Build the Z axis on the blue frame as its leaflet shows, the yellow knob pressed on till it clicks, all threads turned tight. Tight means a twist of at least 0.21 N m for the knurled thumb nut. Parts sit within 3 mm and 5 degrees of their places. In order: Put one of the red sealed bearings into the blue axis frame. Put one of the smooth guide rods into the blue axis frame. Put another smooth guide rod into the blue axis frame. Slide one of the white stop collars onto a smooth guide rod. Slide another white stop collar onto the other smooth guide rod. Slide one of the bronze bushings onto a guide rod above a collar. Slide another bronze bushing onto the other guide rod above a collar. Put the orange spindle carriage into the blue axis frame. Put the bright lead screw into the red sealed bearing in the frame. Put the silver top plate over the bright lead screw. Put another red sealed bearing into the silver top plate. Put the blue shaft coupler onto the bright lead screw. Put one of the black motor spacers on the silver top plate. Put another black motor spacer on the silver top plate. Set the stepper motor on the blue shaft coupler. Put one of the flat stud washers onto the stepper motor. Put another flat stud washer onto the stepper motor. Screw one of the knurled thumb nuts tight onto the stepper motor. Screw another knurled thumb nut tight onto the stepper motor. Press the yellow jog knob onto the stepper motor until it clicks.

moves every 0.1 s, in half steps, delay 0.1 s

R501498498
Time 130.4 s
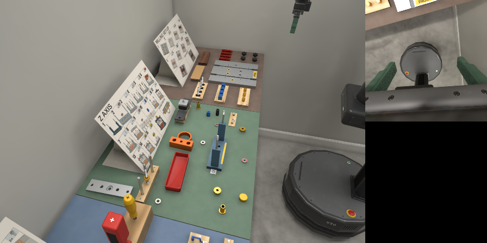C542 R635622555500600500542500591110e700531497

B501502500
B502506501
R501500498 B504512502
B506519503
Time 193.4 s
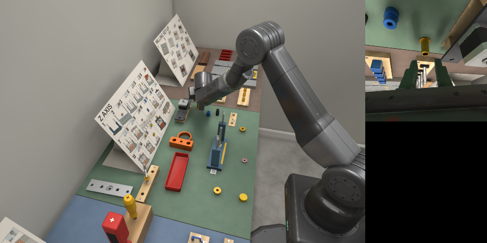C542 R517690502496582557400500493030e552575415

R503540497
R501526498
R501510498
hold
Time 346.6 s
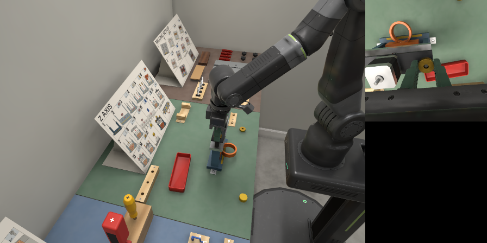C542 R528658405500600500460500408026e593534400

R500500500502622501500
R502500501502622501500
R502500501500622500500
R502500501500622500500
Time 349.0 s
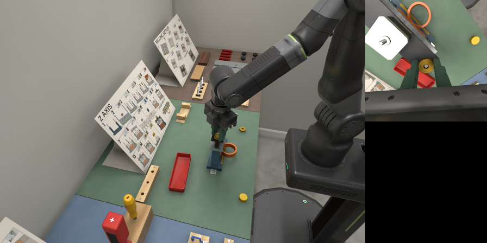C542 R528658405500600500549500413026e593534400

hold
hold
R500500500499498502510
R500500500499498502509
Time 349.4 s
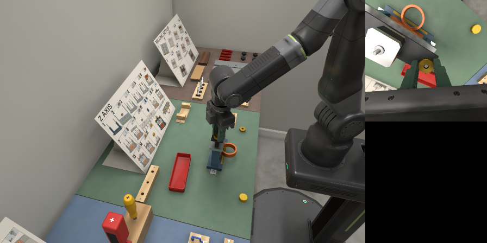C542 R528658405500600500538500407026e593534400

R500500500500500500500
hold
hold
hold
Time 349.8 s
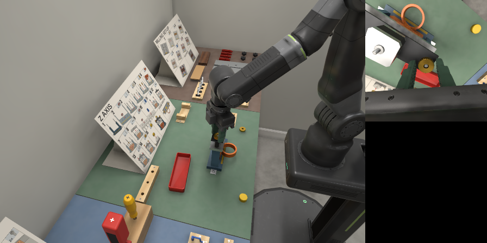C542 R528658405500600500538500407035e593534400

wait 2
R502498501500450500500
R502498501500400500500
R502500501500380500500
R502500501500378500500
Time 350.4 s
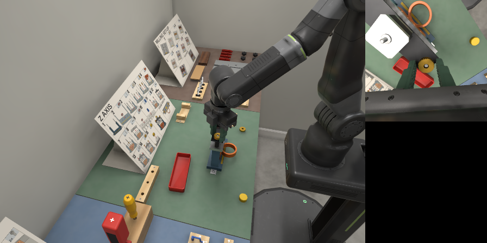C542 R528658405500600500568500426035e593534400

R502500501500378500500
R502498501500378500500
R502498501500378500500
R503498499500378500500
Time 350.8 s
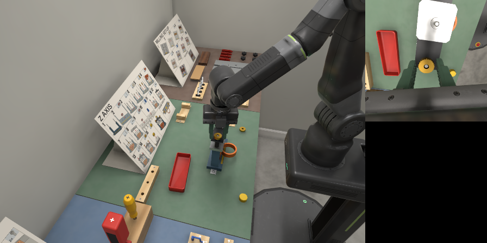C542 R528658405500600500600500507035e593534400

R503500499500378500500
R502500501500378500500
R502500501500378500500
R502500501500378500500
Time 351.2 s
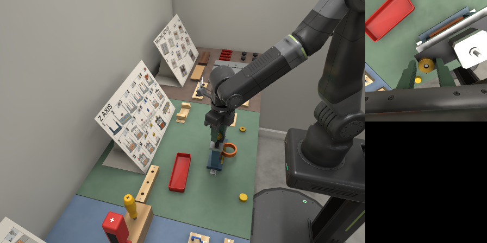C542 R528658405500600500557500582035e593534400

R502498501500378500500
R502498501500378500500
R500498500500378500500
R500500500500386500500
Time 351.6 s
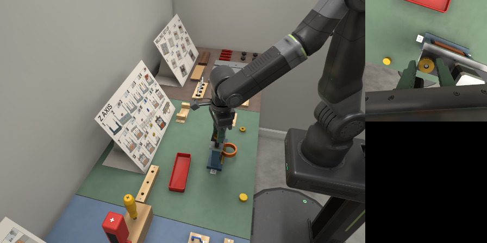C542 R528658405500600500471500596035e594534400

R502500501502426501500
hold
R502498501500496500500
hold
